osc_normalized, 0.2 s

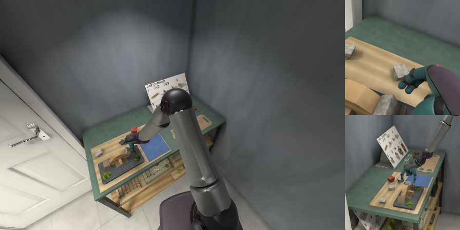R 500 360 98, -15 32 -93, 91 41 0, 69, tips 15 4 125, 24 88 125, 7 88 126, -10 41 59, -22 40 55. Camera 23 143 840, 70 -11 -71, -15 -99 0

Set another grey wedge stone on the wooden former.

[0.121, -0.096, 0.050, 0.096, -0.002, -0.176, -0.49, 0.000, 0.000, 0.000, 0.000, 0.000, 0.000, 0.000, 0.000, 0.000, 0.002, -0.007, -0.004, 0.007, -0.006, 0.021]
